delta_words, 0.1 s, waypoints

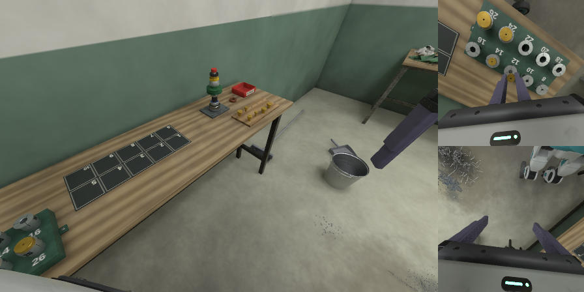R 361 223 179, 0 100 0, -98 0 21, 128. L -662 425 88, 0 100 0, -10 0 -100, 22. Base. Camera 549, 0 70 72, 100 0 0

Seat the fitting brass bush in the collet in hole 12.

R right 0 L right 5 down 9 away 1 tipaway 0 close 22 B500500500
